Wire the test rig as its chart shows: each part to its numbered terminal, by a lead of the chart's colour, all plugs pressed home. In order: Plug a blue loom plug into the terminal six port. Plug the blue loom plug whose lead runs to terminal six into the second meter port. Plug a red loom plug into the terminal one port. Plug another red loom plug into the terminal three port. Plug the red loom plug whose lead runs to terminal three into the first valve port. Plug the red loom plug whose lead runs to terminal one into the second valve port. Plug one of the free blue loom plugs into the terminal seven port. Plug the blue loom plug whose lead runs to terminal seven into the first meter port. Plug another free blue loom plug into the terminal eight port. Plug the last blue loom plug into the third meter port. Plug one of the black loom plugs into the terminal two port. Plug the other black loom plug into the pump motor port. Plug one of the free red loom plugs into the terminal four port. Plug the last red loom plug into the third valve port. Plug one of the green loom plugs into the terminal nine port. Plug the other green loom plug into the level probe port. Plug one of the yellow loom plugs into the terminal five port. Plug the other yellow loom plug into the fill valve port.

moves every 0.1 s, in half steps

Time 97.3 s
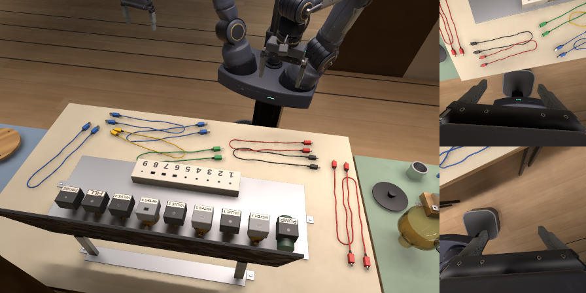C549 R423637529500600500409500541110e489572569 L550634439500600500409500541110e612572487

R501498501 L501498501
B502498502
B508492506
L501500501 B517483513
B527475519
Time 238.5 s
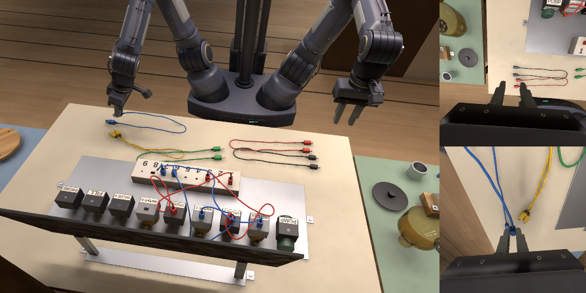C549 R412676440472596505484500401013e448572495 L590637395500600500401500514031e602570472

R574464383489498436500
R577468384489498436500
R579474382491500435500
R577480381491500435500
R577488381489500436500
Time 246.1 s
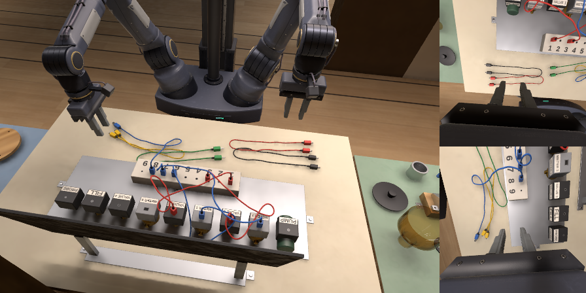C549 R415653398513599498485500401031e416576475 L555637400500600500401500514031e567570478

hold
R500500503500500500497
R497504514500504503500
R492512527500508503500
R489522546500512506500
R481536564503518509495
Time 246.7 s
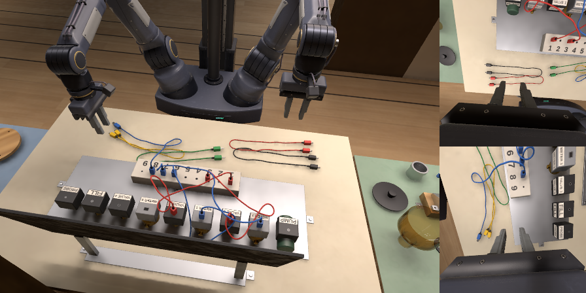C549 R414656403511599498480500402028e416575479 L555637400500600500401500514031e567570478

R478544584502524511500
R471552598504528513500
R470556605505530514500
R470558605507530513495
R471560604507528513500
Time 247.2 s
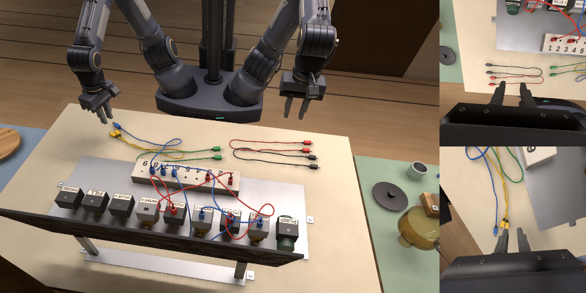C549 R406670427500600500457500410018e415572494 L555637401500600500401500514031e567570478

R473558600507526513500
R475554590507522510500
R478546573504516507500
R487530548503510503500
R493518528503506503500
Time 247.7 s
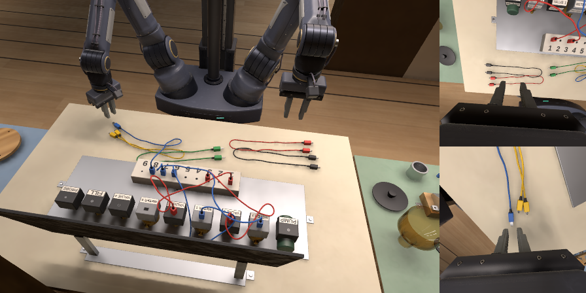C549 R401683447493600505442500418018e414571501 L555637400500600500401500514031e567570478

R497508517
R498506510
hold
R498500504
hold
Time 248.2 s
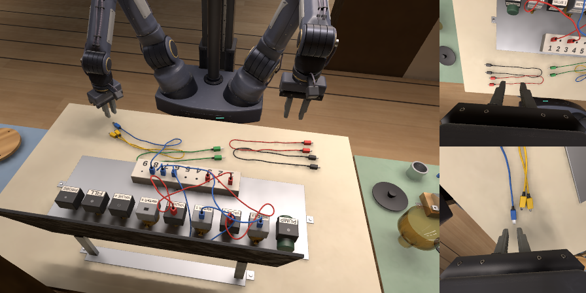C549 R400684449492599506441500419018e414571501 L555637400500600500401500514031e567570478

hold
hold
R500512500500502500500
R500526500
R499542501
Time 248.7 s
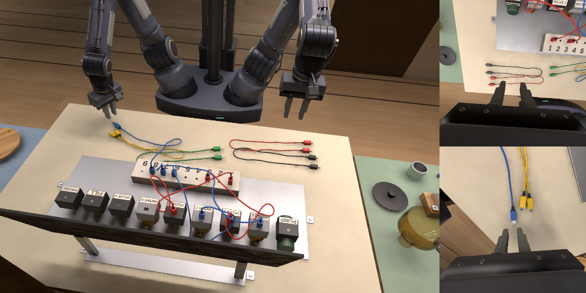C549 R400686449492599506441500419018e414571498 L555637401500600500401500514031e567570478

R499548501
R499542501
R499526501
R500510503
hold
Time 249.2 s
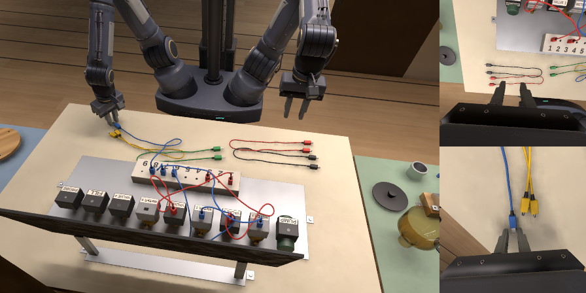C549 R399695449492599506441500420018e413573490 L555637400500600500401500514031e567570478

hold
R500500500500502500482
hold
hold
R500498503
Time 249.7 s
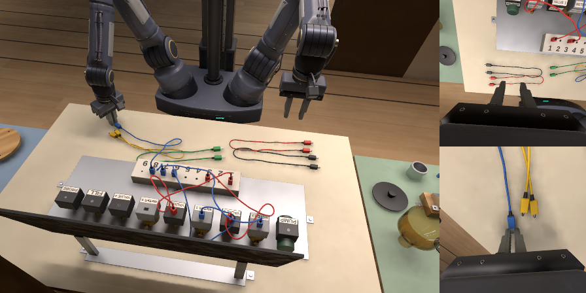C549 R399696449492599506440500420007e413573489 L555637400500600500401500514031e567570478

hold
hold
hold
R501486501
R501474501
R505476509
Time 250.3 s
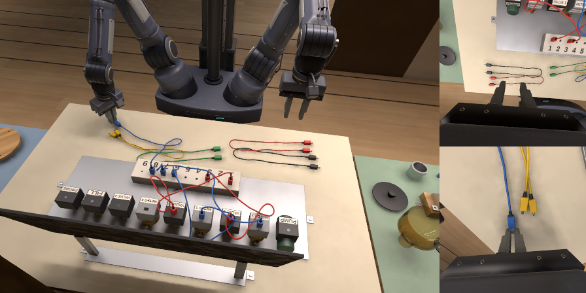C549 R399692449492599506440500420007e413572492 L555637401500600500401500514031e567570478

R511490517
R518502525
R520508528
R515514522
R509518513500500500515
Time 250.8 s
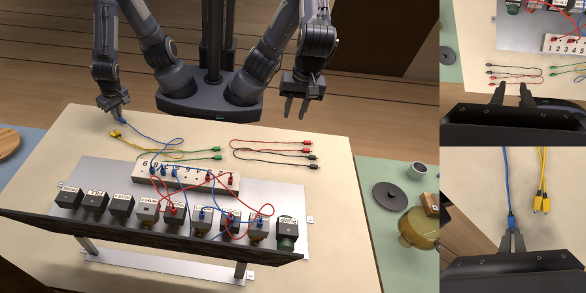C549 R403694455492599506440500420007e414572496 L555637401500600500401500514031e567570478

R504514507500500500500
hold
hold
hold
hold
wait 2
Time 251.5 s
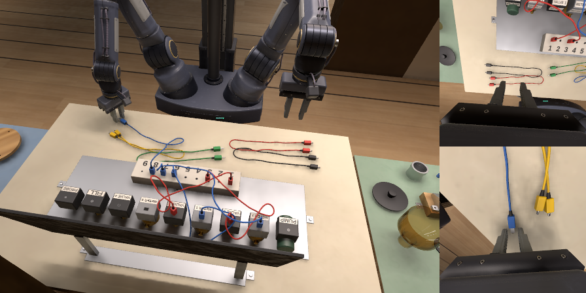C549 R404695455492599506440500420022e414572495 L555637400500600500401500514031e567570478

R503494500504500504503
R504490499509498513506
R507482496516498523500
R511472495523498533504
R514464492531500542500
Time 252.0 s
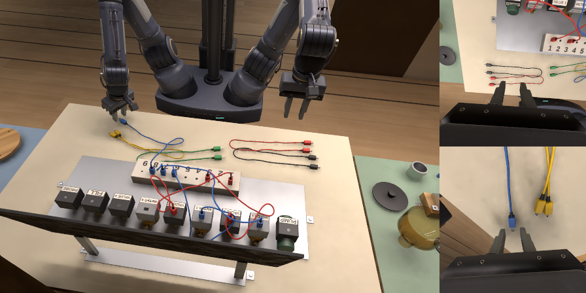C549 R405691454474595519441500419031e416572490 L555637400500600500401500514031e567570478

R517460489535500549500
R517462489534498548500
R516468493528498539500e562514420
R509478497520500528500e547512445
R504488499512500516500
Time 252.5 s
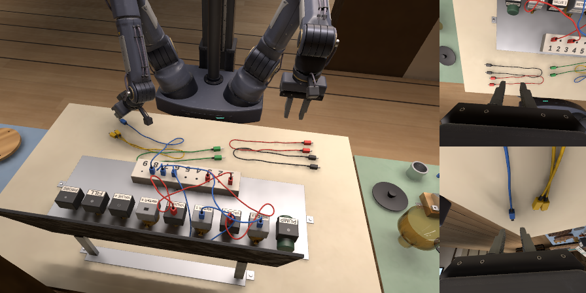C549 R409683451445573540441500419031e429574470 L556637400500600500401500514031e567570478

R503494500507500507500
R501496501504500504500
hold
hold
hold
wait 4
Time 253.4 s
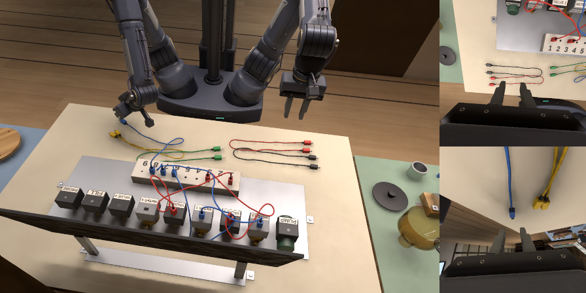C549 R409683451443571541442500419031e431575468 L555637400500600500401500514031e567570478

R499512501
R499526501
R499542501
R500550500500502500500
R500542500
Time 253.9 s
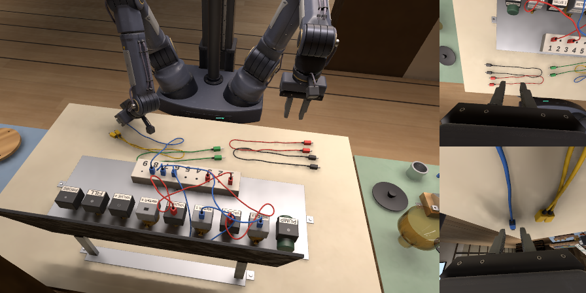C549 R409691451443571542441500419031e433579460 L555637400500600500401500514031e567570478

R500524500
R500510503
hold
hold
R500500500499500499469
hold
